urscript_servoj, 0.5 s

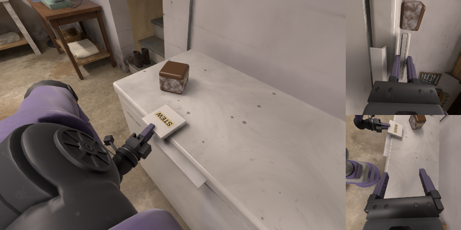R joints 81 41 -33 121 -74 87 -31, 304 -33 317, 15 74 -65, 89 19 42, 68. L joints 32 78 -112 112 -68 -98 57, 248 346 21, 95 31 0, 0 0 100, 14. Torso joints 360. Camera 95 62 432, 44 51 -73, 76 -65 0
servoj([1.4189, 0.7204, -0.5674, 2.1147, -1.2919, 1.5165, -0.5419]) # right
rq_move(0) # right
servoj([0.5583, 1.3542, -1.9624, 1.9578, -1.1912, -1.7162, 0.9963]) # left
rq_move(203) # left
set_torso([0.360])

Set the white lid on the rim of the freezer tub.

servoj([1.4185, 0.7206, -0.5674, 2.1139, -1.2918, 1.5167, -0.5428]) # right
servoj([0.7146, 1.6714, -1.7973, 2.3015, -0.9957, -1.4915, 0.8377]) # left
rq_move(255) # left
